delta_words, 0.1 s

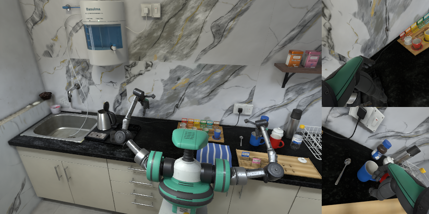R 753 888 1240, 6 100 5, 59 -7 80, 28, tips 15 25 125, 24 69 125, 6 68 125, -10 40 67, -21 40 60. L -124 702 1338, 0 100 0, -20 0 -98, 96, tips 15 12 123, 21 -106 124, 4 -106 125, -13 -107 122, -28 -104 102. Base. Camera 1010, 0 45 89, 100 1 0

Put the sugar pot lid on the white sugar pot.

R right 52 down 1 near 28 tipaway 1 cw 4 open 1t500500500i500500500m500500500r500500499l500499500 L right 0 B500500500
